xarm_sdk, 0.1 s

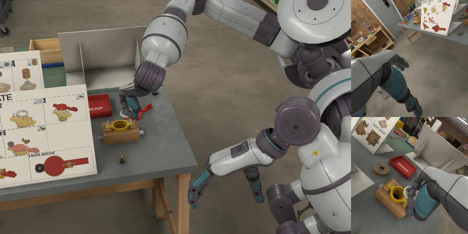R 755 -95 97, 4 -4 -100, 47 -88 5, 0, tips 24 47 133, 28 67 136, 9 56 79. L 480 496 265, 0 0 -100, -100 0 0, 119, tips 21 14 152, 30 -130 154, 6 -130 154. Base. Camera 606 1170 925, -1 -83 -55, -100 1 0
right.set_servo_cartesian([754.5, -95.4, 97.0, 177.1, -0.8, 27.9])
right.set_gripper_position(0)
right.move_thumb(24.0, 47.4, 133.4)
right.move_index(28.0, 67.1, 135.8)
right.move_middle(8.5, 55.8, 79.0)
left.set_servo_cartesian([479.8, 495.7, 265.1, -180.0, 0.0, -90.0])
left.set_gripper_position(850)
left.move_thumb(21.4, 13.5, 151.9)
left.move_index(29.9, -129.6, 153.6)
left.move_middle(5.7, -130.1, 154.5)
base.move(0.0, 0.0, 0.0)

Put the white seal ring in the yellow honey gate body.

right.set_servo_cartesian([753.8, -95.2, 92.0, 176.8, -1.2, 28.0])
right.move_thumb(25.1, 56.3, 128.5)
right.move_index(29.1, 58.2, 130.8)
right.move_middle(8.5, 55.1, 79.5)
left.set_servo_cartesian([479.6, 495.8, 265.1, -180.0, 0.0, -90.0])
base.move(0.0, -0.1, 0.0)
